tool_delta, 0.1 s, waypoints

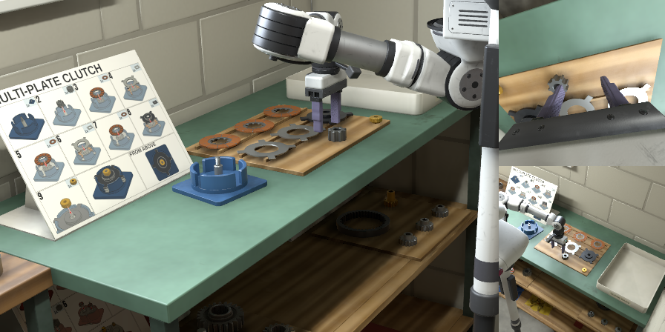R 148 578 1840, 0 100 0, -58 0 -82, 68. Base. Camera 649, -2 35 94, 100 6 0

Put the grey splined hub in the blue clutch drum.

R493465502500500492500 B500500500
